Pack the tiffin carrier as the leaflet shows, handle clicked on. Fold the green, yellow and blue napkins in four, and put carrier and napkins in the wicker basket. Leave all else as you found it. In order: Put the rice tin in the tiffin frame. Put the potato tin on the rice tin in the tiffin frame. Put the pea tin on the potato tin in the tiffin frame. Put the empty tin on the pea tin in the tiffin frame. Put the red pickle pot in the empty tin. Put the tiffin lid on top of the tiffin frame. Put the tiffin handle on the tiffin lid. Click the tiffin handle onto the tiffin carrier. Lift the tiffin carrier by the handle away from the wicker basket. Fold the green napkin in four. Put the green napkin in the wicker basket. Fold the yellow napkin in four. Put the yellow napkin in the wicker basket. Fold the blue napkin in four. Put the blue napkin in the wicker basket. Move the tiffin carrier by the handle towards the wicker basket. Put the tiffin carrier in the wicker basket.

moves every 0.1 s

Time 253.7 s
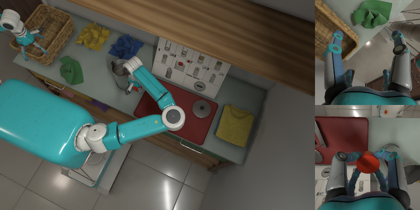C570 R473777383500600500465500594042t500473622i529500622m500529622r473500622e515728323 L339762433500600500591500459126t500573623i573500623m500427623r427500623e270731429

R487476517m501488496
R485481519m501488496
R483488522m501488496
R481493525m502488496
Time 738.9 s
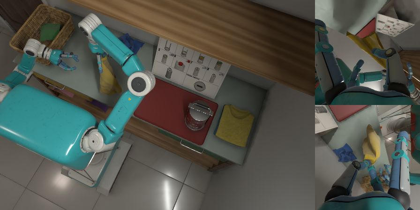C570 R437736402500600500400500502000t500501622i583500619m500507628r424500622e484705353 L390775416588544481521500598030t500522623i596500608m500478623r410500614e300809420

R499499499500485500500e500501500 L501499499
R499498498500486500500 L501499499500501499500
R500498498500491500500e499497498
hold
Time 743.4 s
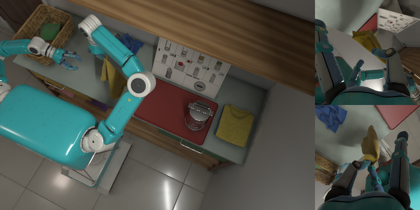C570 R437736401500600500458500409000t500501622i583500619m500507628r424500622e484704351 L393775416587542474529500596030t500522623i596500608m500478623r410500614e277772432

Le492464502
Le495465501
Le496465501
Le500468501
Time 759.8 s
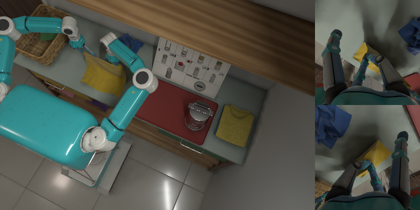C570 R442793425499600500458500409000t500501622i583500619m500507628r424500622e486732367 L391793449500600499542501591000t500504624i575500622m500497627r415500618e319736442

R509513514 L503514517
R508513514 L503514517
R508513514 L503515517
R508513515 L503515518
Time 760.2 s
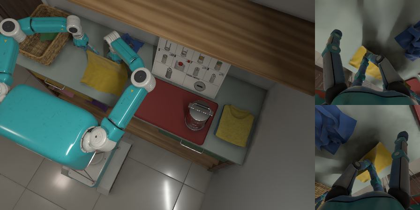C570 R445799432499600500458500409000t500501622i583500619m500507628r424500622e483737370 L393799456500600499542501591000t500504624i575500622m500497627r415500618e323740442

R509513515 L503515518
R509514514 L502514518
R508513514 L502514517501500500500
R508512515 L503514518
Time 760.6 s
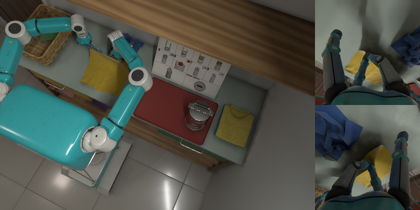C570 R447805439499600500458500409000t500501622i583500619m500507628r424500622e480742374 L396805463500600499542501591000t500504624i575500622m500497627r415500618e327744442

R509512515 L503512519
R510510515 L504510519
R510506515 L504507518
R509503513 L503504517
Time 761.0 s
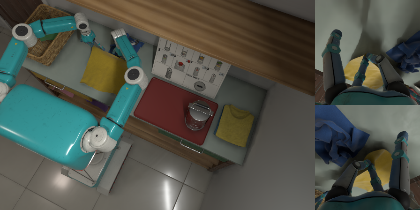C570 R450809446499600500458500409000t500501622i583500619m500507628r424500622e474747377 L399810470500600499542501591000t500504624i575500622m500497627r415500618e333748441

R508502511 L502502515
R507501509 L501501512
R507499507499499498500 L500500510
R505499504 L500500507
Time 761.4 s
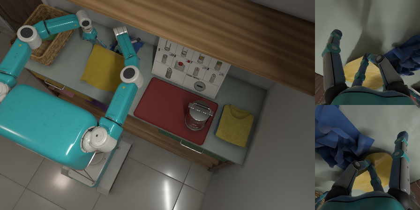C570 R452811450499600500459500409000t500501622i583500619m500507628r424500622e469749380 L401811475500600499542501591000t500504624i575500622m500497627r415500618e338750439

R504498501500500499500 L498500505501499501500
hold
hold
R503499499
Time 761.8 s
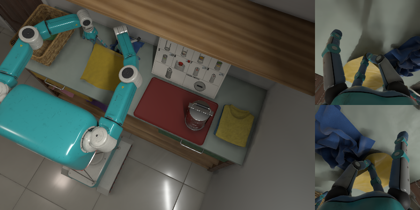C570 R452810451500600500458500409000t500501622i583500619m500507628r424500622e468749380 L401811476500600500542501591000t500504624i575500622m500497627r415500618e340750439

hold
hold
R503498498
hold
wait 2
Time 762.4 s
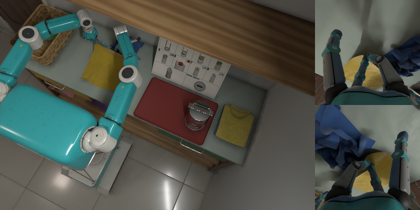C570 R452811451500600500458500409000t500501622i583500619m500507628r424500622e468749380 L401811476500600500542501591000t500504624i575500622m500497627r415500618e340750439

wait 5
R503497497500499499500 L496498499
R502496494 L496496497501499500500
R501494492501498499500e511490495 L495495494502498500500
R500493490e513489493 L494494492502498500500
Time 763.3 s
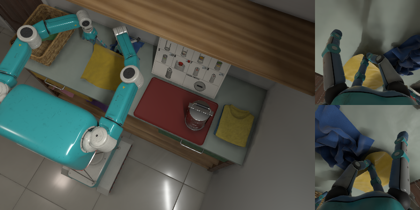C570 R452810450500600501460501408000t500501622i583500619m500507628r424500622e470747379 L401810474500600501541500591000t500504624i575500622m500497627r415500618e337749440

R500492486501498498500 L493492489502497499500
R500491484502497498500 L493490487503497499500
R499491484502496498500 L493491486503497500500
R499492484502496498500 L492492486502497500500
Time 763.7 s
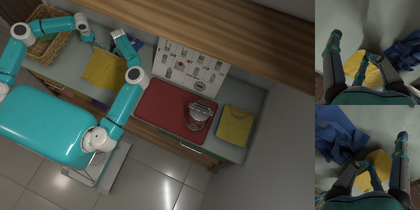C570 R451807444502600504463504407000t500501622i583500619m500507628r424500622e477743376 L399806468501600504538496592000t500504624i575500622m500497627r415500618e331745441

R499493483502498499500 L492492486502497499500
R499493483503499498500 L492493485503498499500
R499494482503499498500 L492494484504499499500
R498495482503500498500 L492494484504499499500
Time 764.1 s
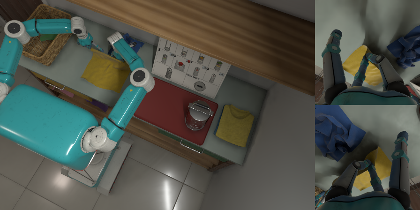C570 R449804438503600508465509407000t500501622i583500619m500507628r424500622e483739371 L397804461503600508536492593000t500504624i575500622m500497627r415500618e325742442

R498496483503500498500 L492495484504499499500
R498497482503499498500 L492496484504499499500
R498498482504499498500 L492498484504499499500
R498499482504500498500e509491491 L492499484504500499500e490491499
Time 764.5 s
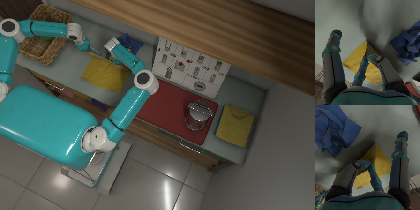C570 R447803431505599514465515407000t500501622i583500619m500507628r424500622e488737367 L395802454505599513535486593000t500504624i575500622m500497627r415500618e321740442

R498500483503500498500 L492500484504500499500e490494500
R498501483503500498500 L492501484504499499500e492497500
R498503483503500498500 L492504484503499499500
R499505482503500498500 L492505484503499499500
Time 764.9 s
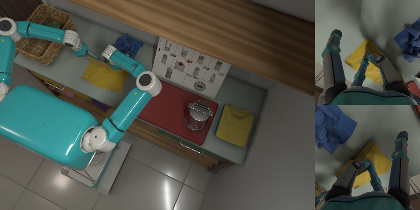C570 R445805424507598519465520408000t500501622i583500619m500507628r424500622e490734364 L393804447507598518535480592000t500504624i575500622m500497627r415500618e318738442

R498504483503500498500 L493504484504500499500
R498505483503500498500 L493505483504500499500
R498506484503499498500 L493507484503499499500
R498507484503499498500 L493508485503499499500
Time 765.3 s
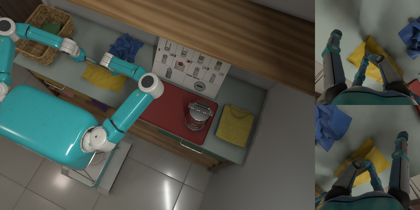C570 R443807418508597524466525409000t500501622i583500619m500507628r424500622e493734362 L391806440509597524534475591000t500504624i575500622m500497627r415500618e317738442

R499508484503500498500 L493509486503500499500
R499509485502500498500 L494510485503500499500
R499510486502500498500 L494511486503500499500
R499510486503500498500 L493512487503499499500
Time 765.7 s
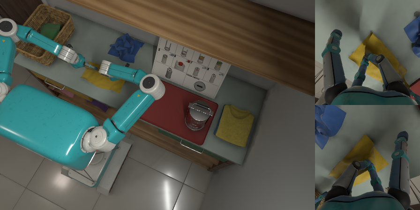C570 R441811413510596528466530411000t500501622i583500619m500507628r424500622e494736361 L389810434511595528534470589000t500504624i575500622m500497627r415500618e318740442

R499511486503500498500 L494512487503499499500
R499511487 L494512487503500500500
R500510488501500498500 L494512489502500500500
R500509490 L495511491e505506500
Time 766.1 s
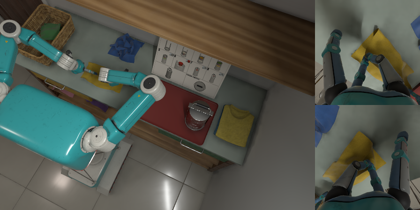C570 R440816408511594531467533412000t500501622i583500619m500507628r424500622e494738361 L387816429512594531534466588000t500504624i575500622m500497627r415500618e319743443

R500508492 L496509493e504503500
R501507493 L496507494501500500500
R502506494501500499500 L496506495
R502503496 L497504497
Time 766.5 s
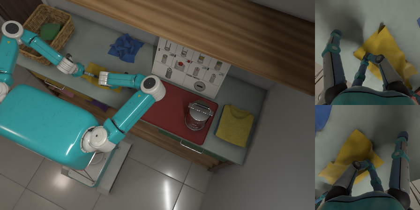C570 R439819406512594532467534412000t500501622i583500619m500507628r424500622e494740362 L387819427512594532534466588000t500504624i575500622m500497627r415500618e321744443

R502501497 L497502498
hold
hold
hold
R502501497 L497501499
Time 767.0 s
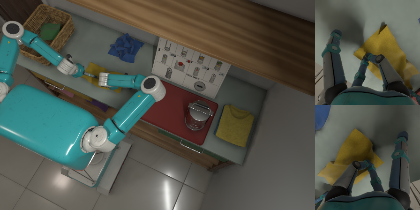C570 R439819405512594532467534412000t500501622i583500619m500507628r424500622e495741362 L387820426512594532534466588000t500504624i575500622m500497627r415500618e321745443

R501502495 L496502497
R500503493 L496504496
R500505492 L495506495
R500506492 L495507495
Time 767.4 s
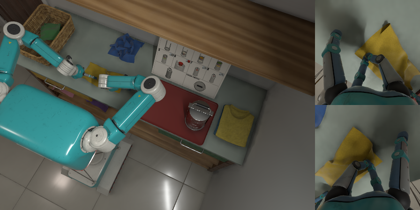C570 R439821403512594532467534412000t500501622i583500619m500507628r424500622e494742362 L386821425512594532534466588000t500504624i575500622m500497627r415500618e321746443

R500507492 L495507495
R501507493 L496507496
R502507495 L496506498
R502505496 L497505499
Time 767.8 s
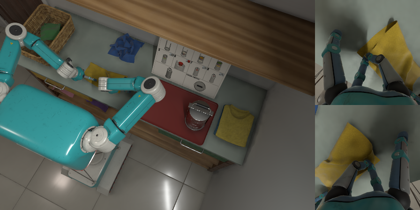C570 R438824401512594532467534412000t500501622i583500619m500507628r424500622e494745363 L385824423512594532534466588000t500504624i575500622m500497627r415500618e322749443

R502503497 L497504499
hold
R503500498
R503500498
hold
L497500501
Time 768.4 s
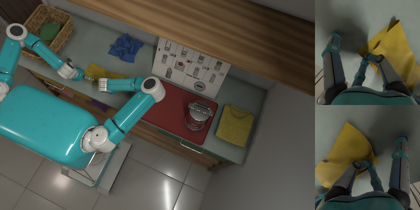C570 R438825401512594532467534412000t500501622i583500619m500507628r424500622e494745363 L385825423512594532534466588000t500504624i575500622m500497627r415500618e322749443

R501500500 L495500503
R499500502 L492500504
R499500502 L493500503
hold
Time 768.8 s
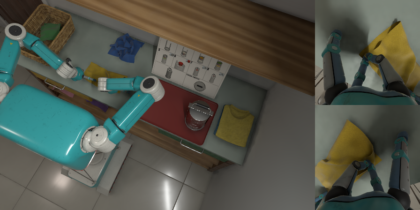C570 R437826402512594532467534412000t500501622i583500619m500507628r424500622e493746364 L384826424512594532534466588000t500504624i575500622m500497627r415500618e321749443

L497499501
R503499498
hold
Rt500520483i504500498m500456463r498500499 Lt500475480i502500499m500541465r499500499
Rt500505493i507500495m500474481r490500495 Lt500490491i510500495m500522483r496500497
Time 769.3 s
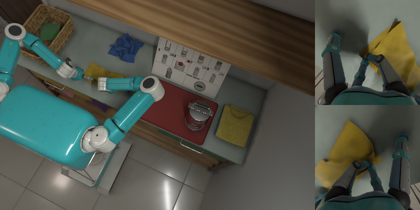C570 R437826402512594532467534412000t500501621i584500618m500507628r424500621e493746364 L384825424512594532534466588000t500504624i576500622m500497627r415500618e321749443

Rt500485500i511500492m500500493r484500490 Lt500509498i516500491m500497494r493500495
Rt500479502i508500493m500515496r485500490 Lt500516500i515500491m500482497r492500494
Rt500477503i506500495m500517494r489500492 Lt500517500i511500492m500479496
Rt500483503i505500495m500518497r493500495 Lt500514501i508500493m500479498
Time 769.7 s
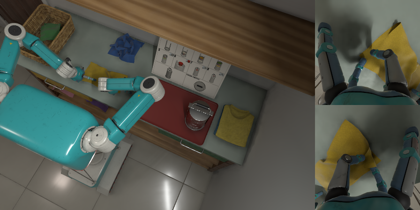C570 R437826402512594532467534412023t500480622i593500611m500517622r408500612e494746364 L383826424512594532533466588022t500520623i591500612m500484622r410500614e320749443

Rt500495501m500508500 Lt500504500i506500495m500491500r497500497
Rt500501500m500502501r497500498 Lm500498501r497500497
Rt500503500m500499502 Lt500498500i502500499r496500497
Ri501500500 Lr497500497
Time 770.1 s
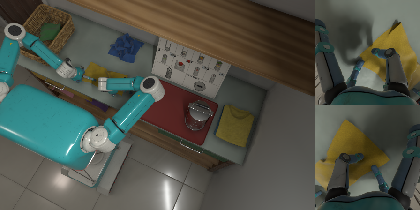C570 R437826401513594532467534412029t500479623i596500608m500522623r404500609e493746364 L383826424512594532533466588029t500522623i597500608m500479623r409500613e320749443

Ri500500501 Lt500499500
Lr497500497
Ri499500501 Lr496500497
Lr496500497
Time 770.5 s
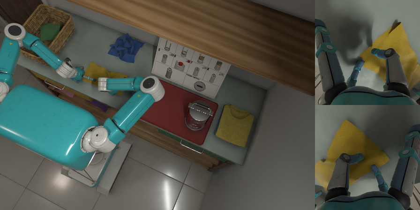C570 R437826402513594532467534412028t500479623i596500609m500521623r404500609e493746364 L383826424512594532533466588028t500521623i596500608m500479623r409500613e320749443

hold
Lr497500497
Lr497500497
R499498498 L499499498r497500497
R498498496 L499498495r498500498
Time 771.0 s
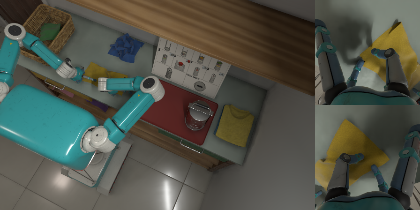C570 R437826401513594532467534412028t500479623i596500609m500521623r404500609e493746364 L383826424512594532533466588028t500521623i596500609m500479623r407500612e320749443

R496497493 L498497492
R495496490 L497496489
R495494489 L496493488r498500498
R496490489 L496489489r496500496
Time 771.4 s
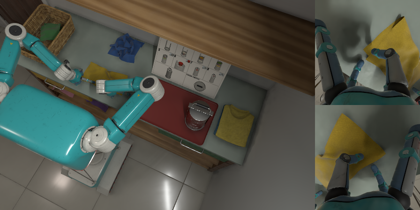C570 R435824397513594532467534412028t500479623i596500609m500521623r404500609e493745364 L382824419512594532534466588028t500521623i596500609m500479623r408500613e321749443

R498487491 L497486492
R500485493499501500500 L498485496499502500500e498488499
R503485496498503501500 L498487500498504501500
R506486498497505501500 L500489502498506501500
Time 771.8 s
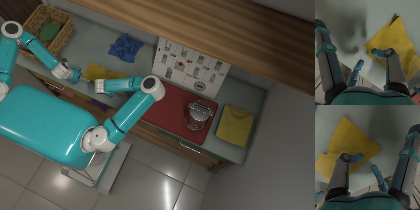C570 R436818395513595530464533413028t500479623i596500609m500521623r404500609e494741362 L381818418512595530537467587028t500521623i596500609m500479623r408500612e320745443

R508488499496506502500e504489493 L500491503497507501500
R508489500496506502500e504489493 L500492504497507502500
R508489500497506502500 L500492504497507502500
R508489499497506502500 L500492504497507502500
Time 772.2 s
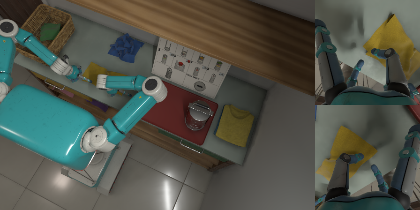C570 R440814395512596524455527415028t500479623i596500609m500521623r404500609e496737359 L381815420513596524547472584028t500521623i596500609m500479623r408500612e316742443

R509489499496506502500 L500492504497507502500
R509489499496507502500 L500492504497507501500
R508489500496507502500 L500492504496507501500
R508489500496506502500 L500492504497507502500
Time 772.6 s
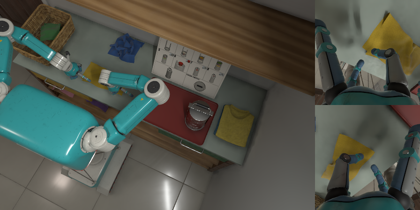C570 R443810394511598517446520418028t500479623i596500609m500521623r404500609e499734355 L381813422513598518557478579028t500521623i596500609m500479623r408500612e313739442

R508490499497506502500 L500492503497507502500
R509491499498507502500 L501493503497507502500
R508492499498507502500 L501494504497507501500
R508493499499507501500 L500496504498507501500
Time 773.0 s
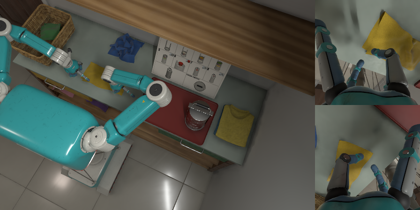C570 R447807394509599512438515423028t500479623i596500609m500521623r404500609e501732352 L382810424512598513565483574028t500521623i596500609m500479623r408500612e311738442

R509493499499507501500 L500497504499508502500
R509493499499507502500 L501497503499508502500
R510494499499508502500 L501497503499508502500e502495499
R509494499499508501500 L501498503499508502500
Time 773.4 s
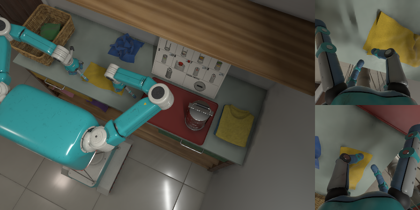C570 R451804394508599510429513431028t500479623i596500609m500521623r404500609e503731348 L382810425510599510574486565028t500521623i596500609m500479623r408500612e311737442

R509494499499507501500 L501498503499507501500
R509494499499507502500 L501498503499507501500
R509494499499507502500 L501497504499508502500
R509493499499507501500 L501497503499508502500
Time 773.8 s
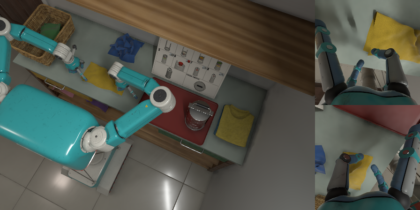C570 R455802394507600507422510438028t500479623i596500609m500521623r404500609e505731345 L383809427508599507582489557028t500521623i596500609m500479623r408500612e311737442

R509493499499507501500 L501498503499508502500
R508493499499508501500 L501498503500508501500
R509494499499508502500 L501498503499507501500
R509493499499507502500 L501497503499507502500
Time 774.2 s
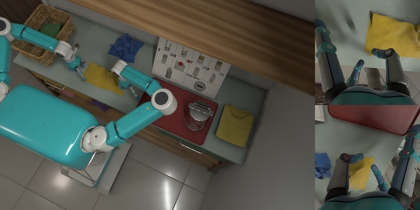C570 R459800394505600505415507448028t500479623i596500609m500521623r404500609e506730342 L383809429507600505588492547028t500521623i596500609m500479623r408500612e311737442

R509493498499507501500 L501497504499508502500
R509494499499507501500 L501498504499508502500
R509494499499507502500 L500498503499508502500
R509494499499507502500 L501498503499507501500
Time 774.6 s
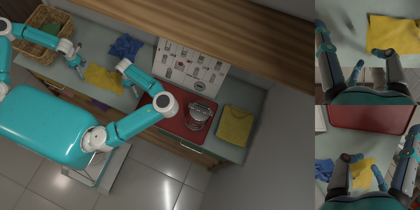C570 R463798393503600503410504457028t500479623i596500609m500521623r404500609e508730338 L384808430504600503593495536028t500521623i596500609m500479623r408500612e312737442

R509494499499507501500 L501498503499507501500
R509493499499508501500 L501498503499508502500
R508493499499507501500 L501498503499508502500
R507494499499506502500 L501497502500507501500
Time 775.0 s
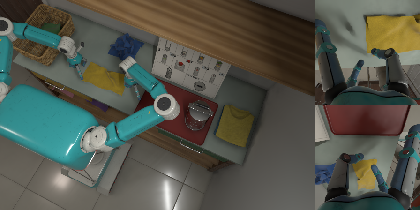C570 R467795393501600501406502467028t500479623i596500609m500521623r404500609e509729336 L384808432502600501597498525028t500521623i596500609m500479623r408500612e314738442

R506495499499505501500 L500498502500505501500
R505496499499504501500 L500498502500504501500
R504496499499503501500e500496497 L501498501499503501500
R503497499500503500500 L501498501499503501500
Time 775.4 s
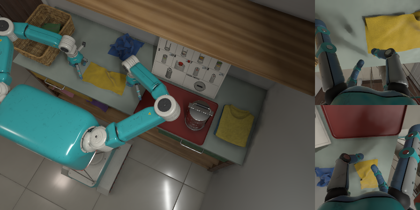C570 R469794393500600500404500472028t500479623i596500609m500521623r404500609e509728334 L385808433501600500598500520028t500521623i596500609m500479623r408500612e314738442

hold
hold
hold
L500500499501501500500t500504500m500496500
L500501499501502500500
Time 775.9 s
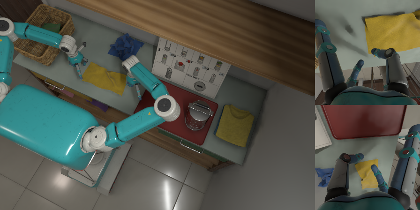C570 R469794393500600500404500473028t500479623i596500609m500521623r404500609e509728334 L385808433500600500598500518031t500522623i596500609m500478623r408500612e315738442

L501501499500504500500
L502502499500505500500
L502503500500506500500
L502504500500507499500
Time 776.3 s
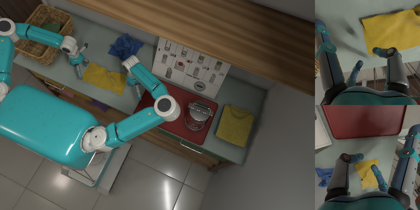C570 R469794393500600500404500473028t500479623i596500609m500521623r404500609e509728334 L386810433500600500600500509036t500525623i596500609m500475623r408500612e316739442

L503505500500508499500
L503505499500508500500
L503505499500508500500
L503504499500508500500
